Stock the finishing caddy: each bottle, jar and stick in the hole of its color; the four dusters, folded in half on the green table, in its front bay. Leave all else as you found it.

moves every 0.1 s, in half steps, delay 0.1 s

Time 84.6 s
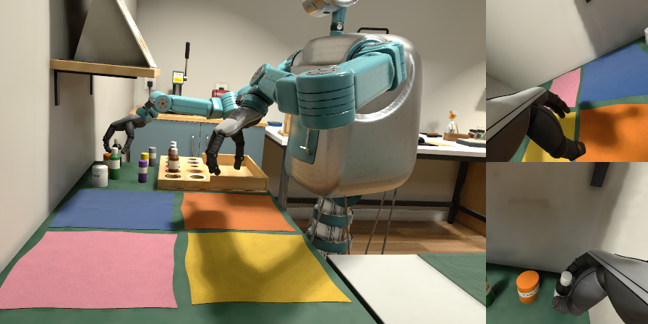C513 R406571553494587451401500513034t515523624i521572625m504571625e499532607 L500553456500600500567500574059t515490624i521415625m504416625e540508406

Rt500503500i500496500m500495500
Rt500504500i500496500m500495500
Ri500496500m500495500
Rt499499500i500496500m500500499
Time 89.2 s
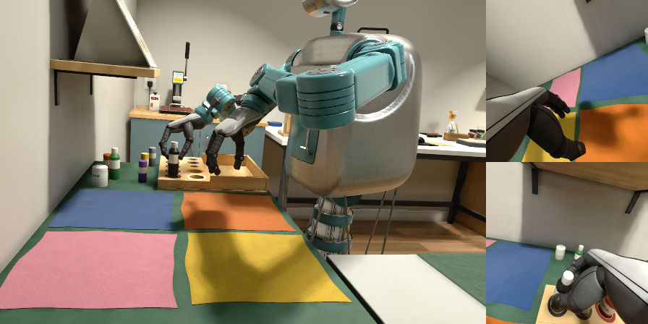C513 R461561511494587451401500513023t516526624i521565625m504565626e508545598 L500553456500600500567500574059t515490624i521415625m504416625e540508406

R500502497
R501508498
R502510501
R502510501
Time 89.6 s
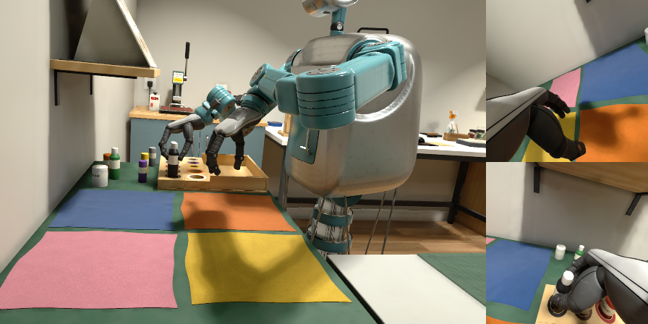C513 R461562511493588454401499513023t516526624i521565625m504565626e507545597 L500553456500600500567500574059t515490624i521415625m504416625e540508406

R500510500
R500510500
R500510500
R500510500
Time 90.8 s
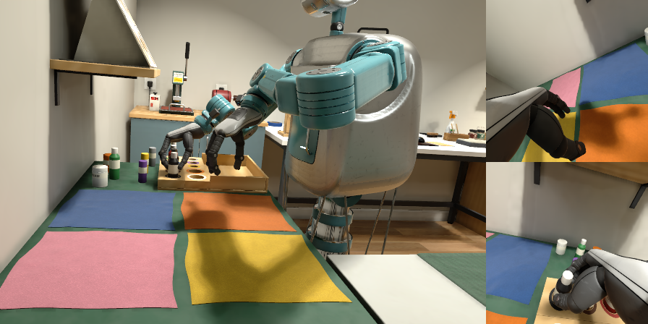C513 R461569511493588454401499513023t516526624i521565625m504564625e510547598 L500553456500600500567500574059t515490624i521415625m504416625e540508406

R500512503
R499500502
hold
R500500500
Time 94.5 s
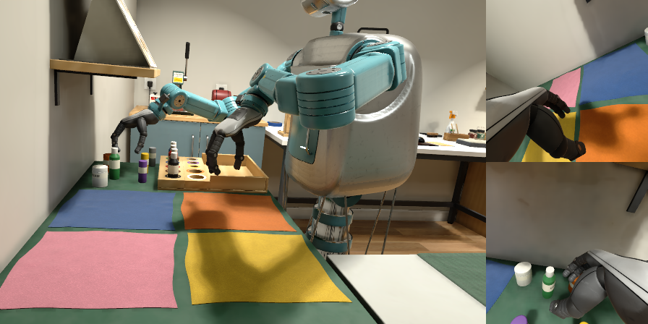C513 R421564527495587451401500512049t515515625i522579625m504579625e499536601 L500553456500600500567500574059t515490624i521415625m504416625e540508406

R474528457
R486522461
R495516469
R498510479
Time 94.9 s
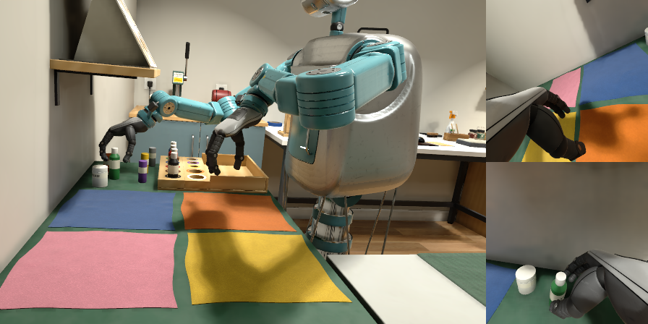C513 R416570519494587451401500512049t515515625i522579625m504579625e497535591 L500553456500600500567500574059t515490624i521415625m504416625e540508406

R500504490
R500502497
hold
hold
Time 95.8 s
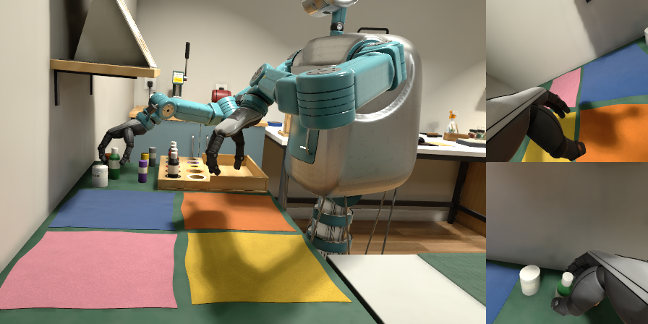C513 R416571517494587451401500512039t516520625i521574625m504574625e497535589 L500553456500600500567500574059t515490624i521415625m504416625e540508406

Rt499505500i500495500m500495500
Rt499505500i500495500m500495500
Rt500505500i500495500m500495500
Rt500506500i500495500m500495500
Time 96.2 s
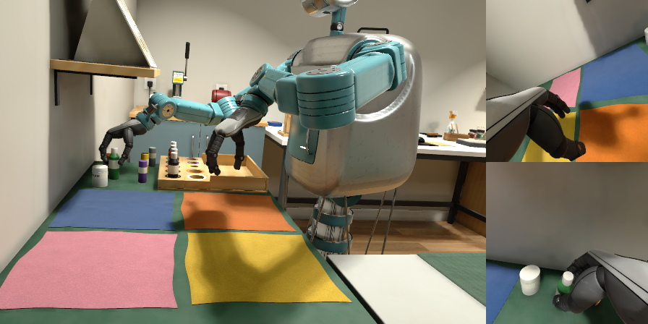C513 R416571517494587451401500512027t515525625i521567625m504568625e497535589 L500553456500600500567500574059t515490624i521415625m504416625e540508406

Rt500501500i500495500m501500500
Rt500503499i500499500m500499500
Rt500508498i500497499m500497499
Rt501513497i500494498m500495499
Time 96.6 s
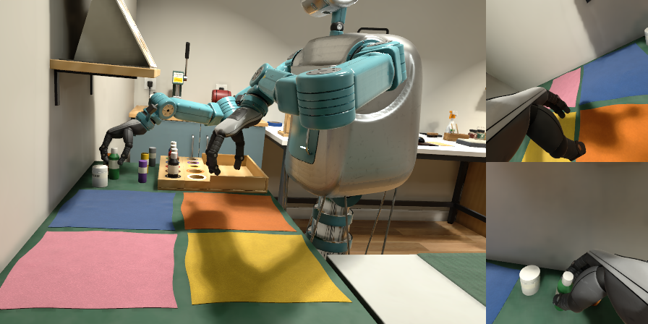C513 R416570517494587451401500512025t515526625i521565626m504567626e497535589 L500553456500600500567500574059t515490624i521415625m504416625e540508406

Rt501515496i500491497m500494498
hold
Rt501515496m500494498
hold
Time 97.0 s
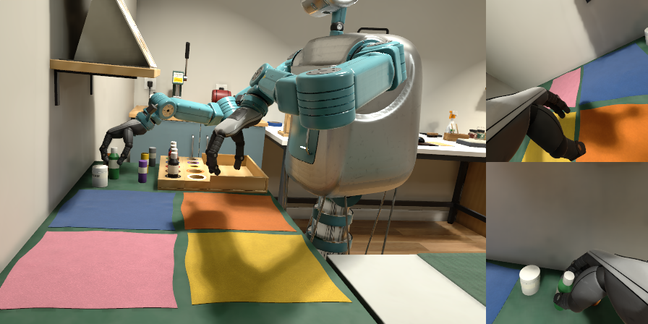C513 R416571517494587451401500512022t515528625i522564625m504567626e497535589 L500553456500600500567500574059t515490624i521415625m504416625e540508406

hold
R505494503
R513486509e501498520
R526480519e506500536
R540476526
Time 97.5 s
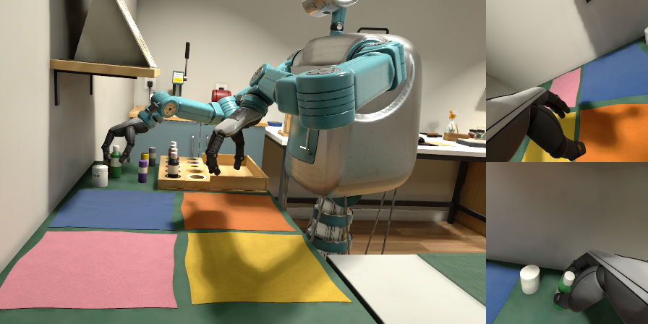C513 R418569518494587451401500512022t515528625i522564625m504567626e497535590 L500553456500600500567500574059t515490624i521415625m504416625e540508406

R554470531
R564464534
R570454530
R571446528
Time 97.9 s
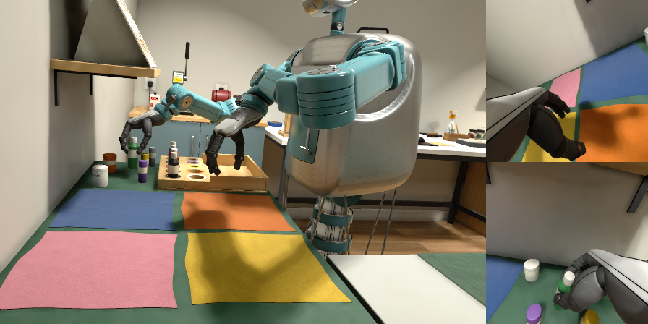C513 R430562525494587451401500512022t515528625i522564625m504567626e501537601 L500553456500600500567500574059t515490624i521415625m504416625e540508406

R566446535
R557452548
R535466572e522476572
R512482590e529468584
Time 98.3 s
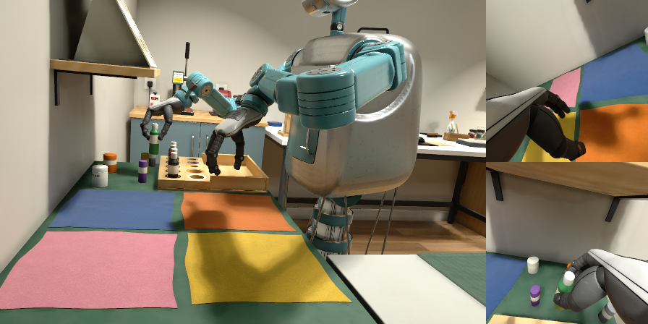C513 R443551534494587451401499512022t515528625i522564625m504567626e505536612 L500553456500600500567500574059t515490624i521415625m504416625e540508406

R497494598e536464584
R492500597
R505504589
R523510578
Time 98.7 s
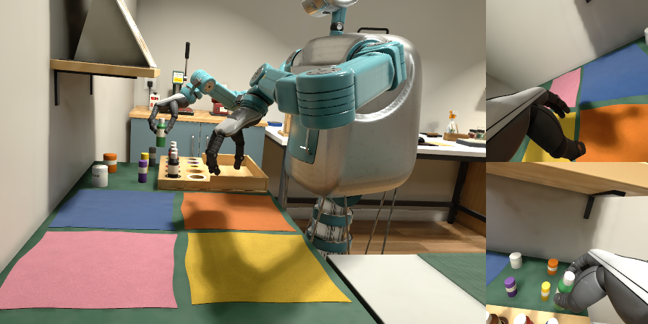C513 R443550554494587451401500512022t515528625i522564625m504567626e513529630 L500553456500600500567500574059t515490624i521415625m504416625e540508406

R534520556
R535530537
R525536520
R513536509
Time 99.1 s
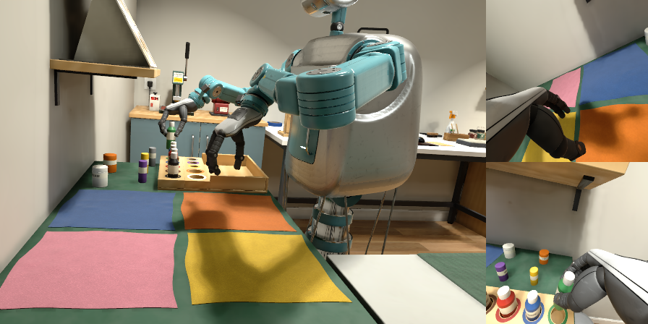C513 R450555565494587451401500512022t515528625i522564625m504567626e523523642 L500553456500600500567500574059t515490624i521415625m504416625e540508406

R505528503
R502520501
hold
hold
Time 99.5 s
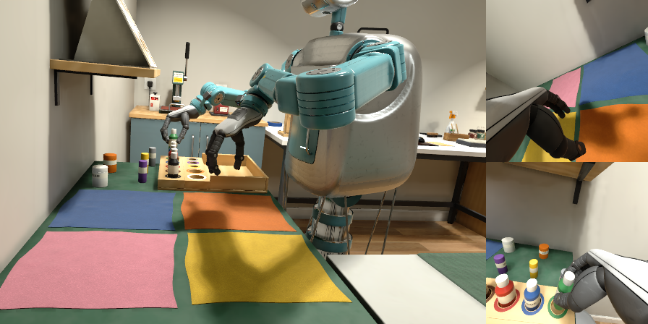C513 R451561566494587451401500512022t515528625i522564625m504567626e526524643 L500553456500600500567500574059t515490624i521415625m504416625e540508406

R500500500
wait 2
R501502498503500500500
R502502497
R502502494504500501500
R502504494
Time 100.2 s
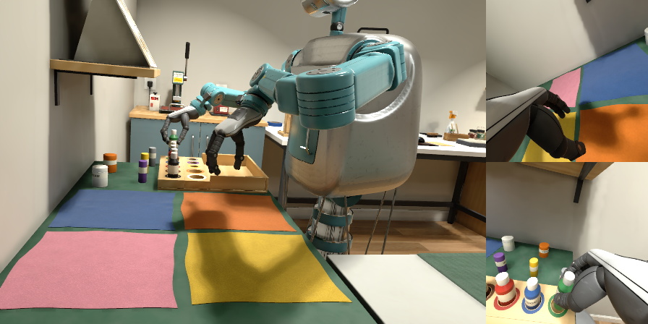C513 R451561566494587452401500512022t515528625i522564625m504567626e526524642 L500553456500600500567500574059t515490624i521415625m504416625e540508406

R501506496
R501508498m501493497
R500510500
R500510500
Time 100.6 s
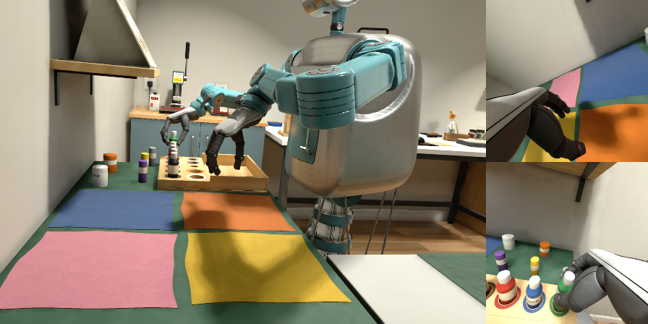C513 R451562565494588453401499512022t515528625i522564625m504566626e526526641 L500553456500600500567500574059t515490624i521415625m504416625e540508406

R500510500
R500510500
R500510500
R500508500
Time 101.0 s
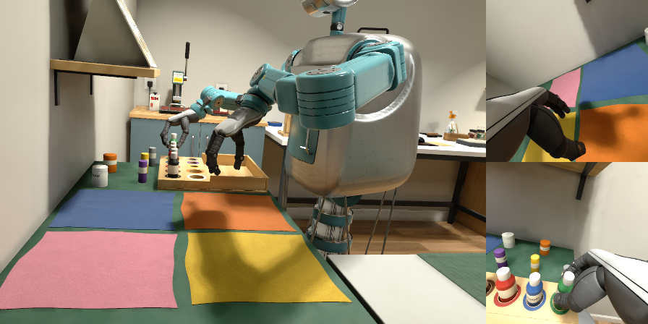C513 R451565565494588453401499512022t515528625i522563625m505566625e526527641 L500553456500600500567500574059t515490624i521415625m504416625e540508406

R500508500
R500510500
R500510500
R500508500
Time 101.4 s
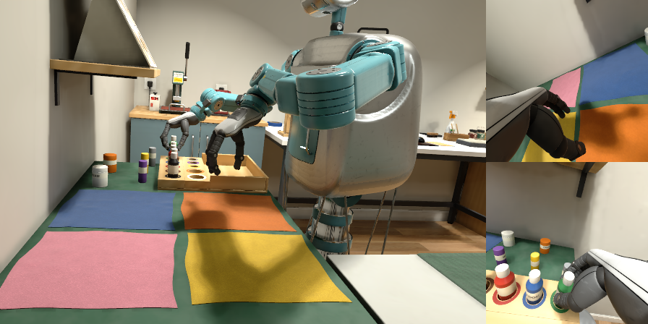C513 R451567565494588453401500512022t515528625i522563625m505566625e526527641 L500553456500600500567500574059t515490624i521415625m504416625e540508406

R500508500
R500510500
R500510500
R500508500
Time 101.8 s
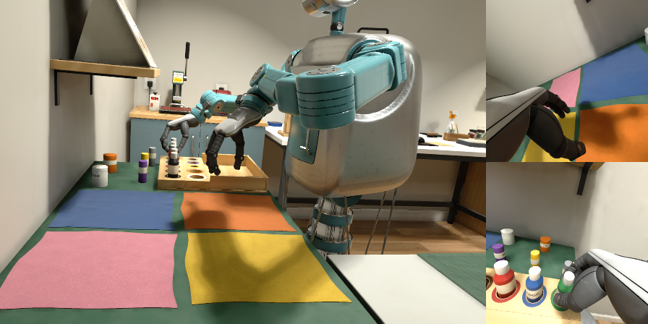C513 R451569565494588453401499512022t515528625i522563625m505566625e527528640 L500553456500600500567500574059t515490624i521415625m504416625e540508406

hold
R500500500
hold
hold
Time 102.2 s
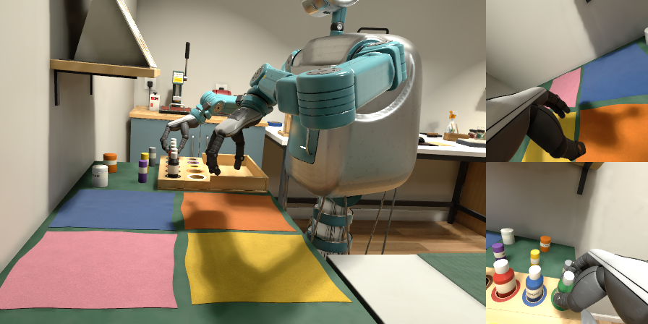C513 R451569565494588453401499512022t516528625i522563625m505566625e527528640 L500553456500600500567500574059t515490624i521415625m504416625e540508406

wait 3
Rt501512497i499494498m500495498
Rt500504499i500498499m500498499
Rt500499500i500501500m500501500
Rt500499500i500501500m500501500
Rt500498500i500502500m500502500
Rt500498500i500502500m500502500
Rt500495500i500505500m500505500
Rt500491500i500511500m500510500
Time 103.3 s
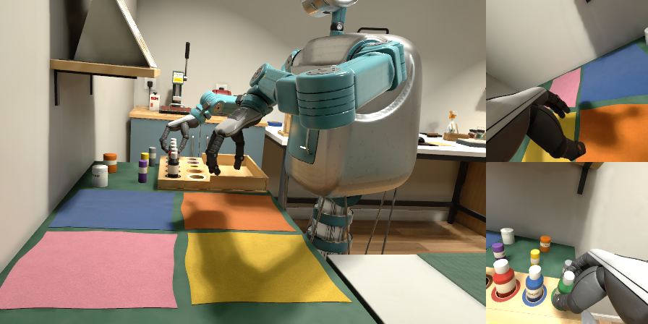C513 R451569565494588453401500512028t516525625i522567625m504569625e527529640 L500553456500600500567500574059t515490624i521415625m504416625e540508406

Rm500507500
hold
Ri499502500
hold
Rt499500499
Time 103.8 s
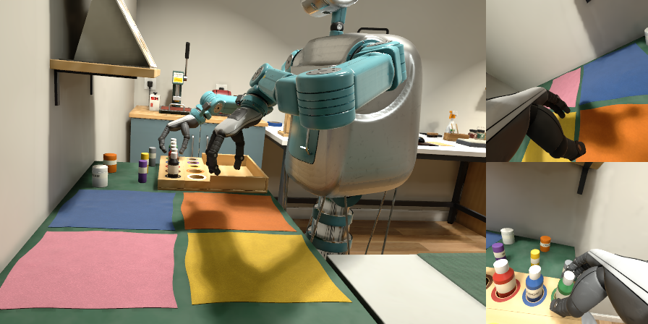C513 R451569565494588453401499512046t516516625i521577625m504577625e527529640 L500553456500600500567500574059t515490624i521415625m504416625e540508406

hold
Rt499500500
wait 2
R500490503t500499500i500501500m500502500
R500478507t500497500i500503500m500503500
R500458510497500500500t500495500i500505500m500505500
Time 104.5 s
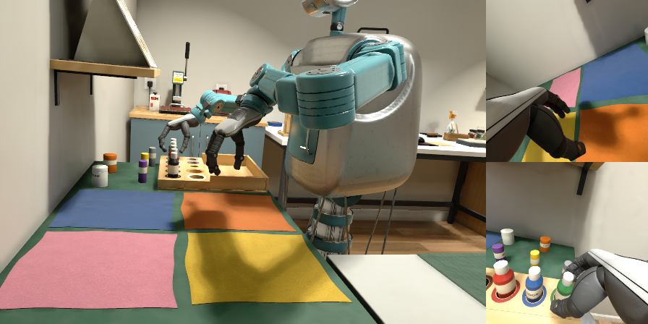C513 R451567565494588453401499512047t515516624i521578625m504578625e527528640 L500553456500600500567500574059t515490624i521415625m504416625e540508406

R496446509t500498500i500503500m500502500
R474448499497500500500t500496500i500504500m500504500
R448462483496500499500
R428484466
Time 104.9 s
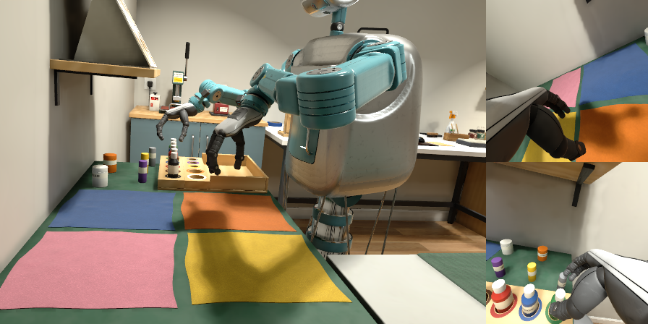C513 R448557566494587451401499512056t515511625i521583625m504582625e525524642 L501553456500600500567500574059t515490624i521415625m504416625e540508406

R418502456
R418518454
R420532458
R425540461
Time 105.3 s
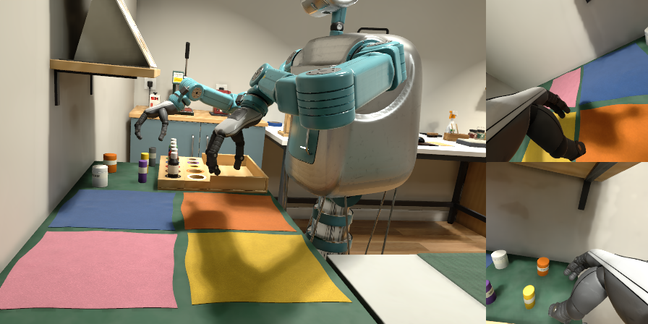C513 R431558557495587450401500512059t515510624i521584625m504584625e513531629 L500553456500600500567500574059t515490624i521415625m504416625e540508406

R428544463
R435542464
R443536462
R451530458
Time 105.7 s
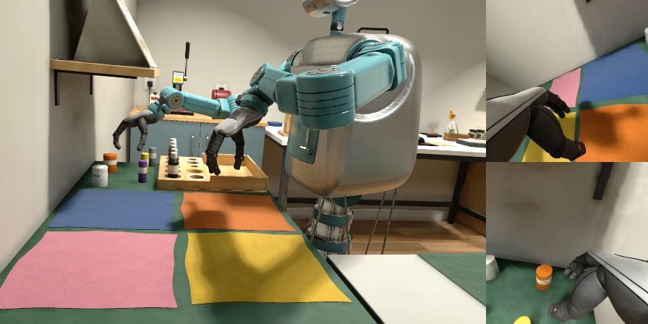C513 R416567549495587450401501512059t515510624i521584625m504584625e504534614 L500553456500600500567500574059t515490624i521415625m504416625e540508406

R459526454
R472520453
R483514458
R492510470
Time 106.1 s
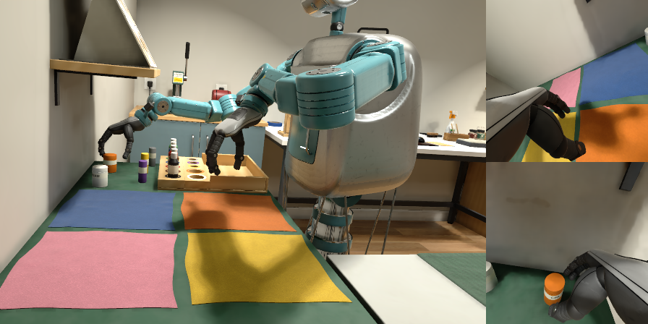C513 R408572539494587450401500512059t515510624i521584625m504584625e498534601 L500553456500600500567500574059t515490624i521415625m504416625e540508406

R498508479
hold
R500502497
R500500500
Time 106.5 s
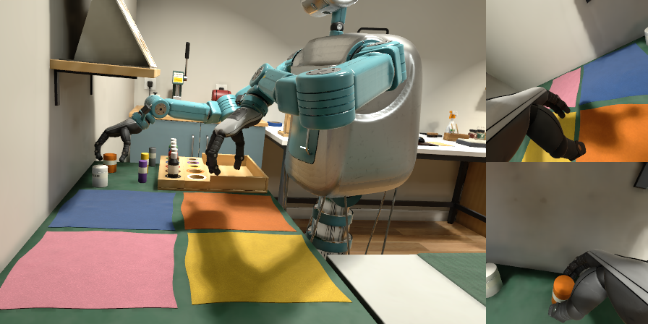C513 R408573535494587450401500512059t515510624i521584625m504584625e497534596 L500553456500600500567500574059t515490624i521415625m504416625e540508406

hold
Rt500504500i500497500m500497500
Rt500506500i500495500m500495500
Ri500495500m500495500
Rt500504500i500495500m500495500
Rt500504500i500495500m500495500
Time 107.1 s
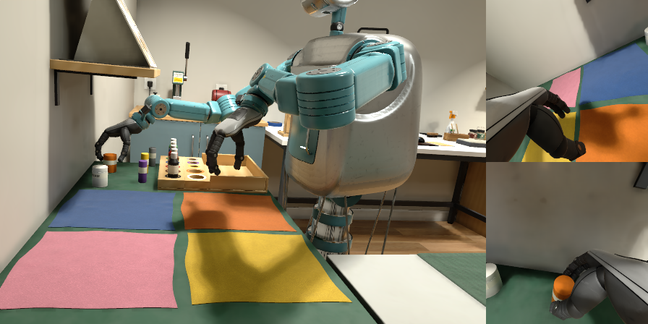C513 R408573535494587450401500512050t515515625i521579625m504580625e497534596 L500553456500600500567500574059t515490624i521415625m504416625e540508406

Rt500504500i500495500m500495500
Rt500504500i500495500m500495500
Rt500504500i500496500m500495500
Rt500504500i500496500m500495500
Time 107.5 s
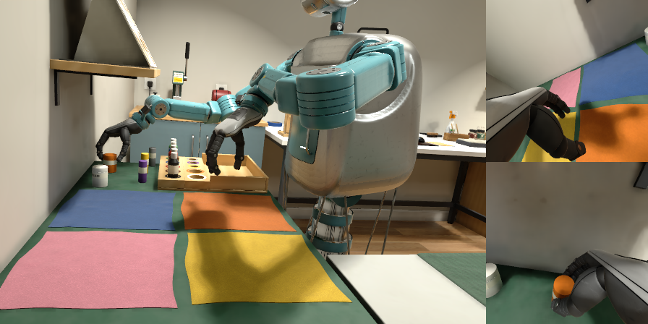C513 R408573535494587450401500512040t515519625i521574625m504574625e497534596 L500553456500600500567500574059t515490624i521415625m504416625e540508406

Rt500501500i500496500m499500500
Rt500503500i500499500m500499500
Rt501509498i500496499m500498499
Rt501514497i500493499m500496499
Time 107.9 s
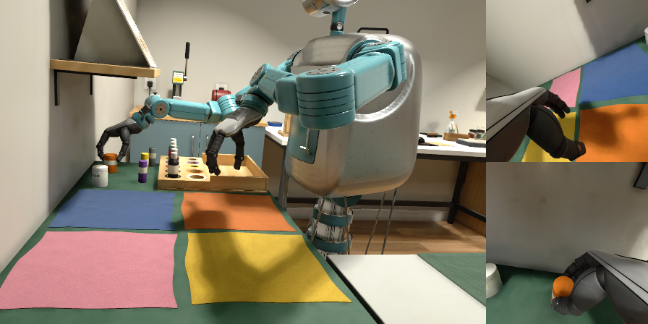C513 R408573535494587450401500512036t515520625i521571625m504572626e497534596 L500553456500600500567500574059t515490624i521415625m504416625e540508406

Ri500493498
Rt501513497i500491498m500494498
hold
hold
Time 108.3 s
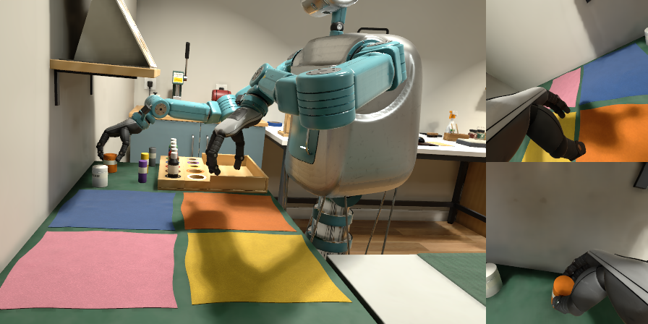C513 R408573535494587450401500512034t515522624i521571625m504571625e497534596 L500553456500600500567500574059t515490624i521415625m504416625e540508406

R506494499
R513486495e501498513
R528480485
R542478476
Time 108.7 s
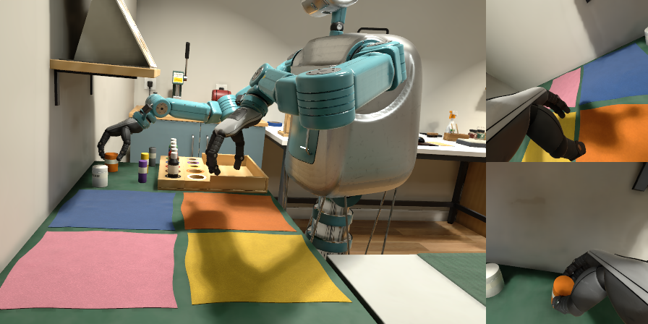C513 R409572535494587450401500512034t515522624i521571625m504571625e497534597 L500553456500600500567500574059t515490624i521415625m504416625e540508406

R556480466
R564476462
R571466472
R575454487
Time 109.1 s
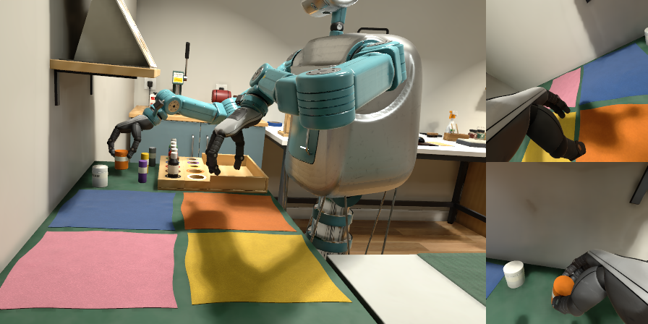C513 R420567528494587450401500512034t515522624i521571625m504571625e500537599 L500553456500600500567500574059t515490624i521415625m504416625e540508406

R570440501
R563432505
R560426506e495484524
R560426506e492480521
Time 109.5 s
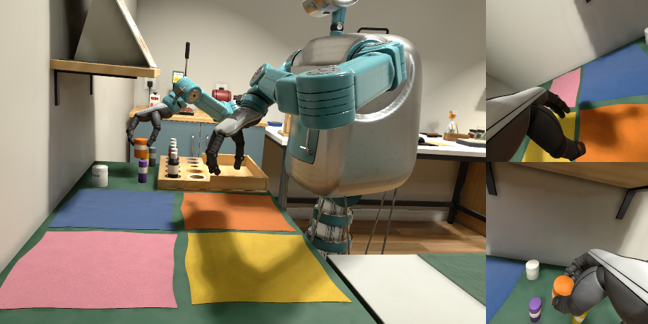C513 R435555527493587450401499512034t515522624i521571625m504571625e503539605 L500553456500600500567500574059t515490624i521415625m504416625e540508406

R571442507
R583462507
R591480506
R591492506
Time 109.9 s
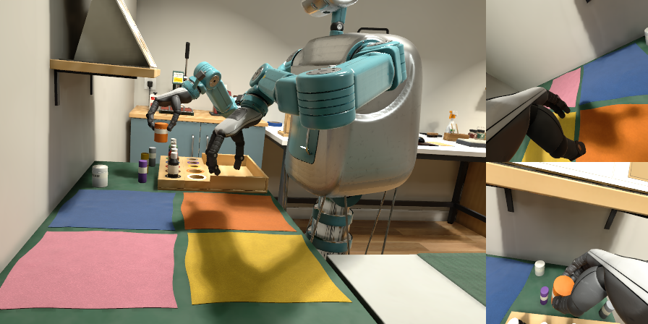C513 R451543528493586450401499512033t515522624i521571625m504571625e504537609 L500553456500600500567500574059t515490624i521415625m504416625e540508406

R589502507
R583512505
R565536505e532518520
R545558505e539518528
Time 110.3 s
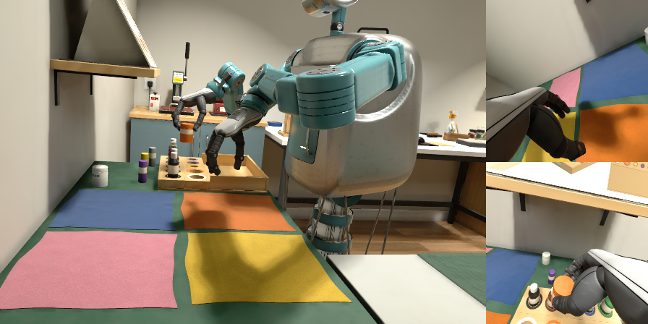C513 R469543530493586450401499512034t515522624i521571625m504571625e509541612 L500553456500600500567500574059t515490624i521415625m504416625e540508406

R523566506e542516527
R508564503e537512521
R502554501
R500544500
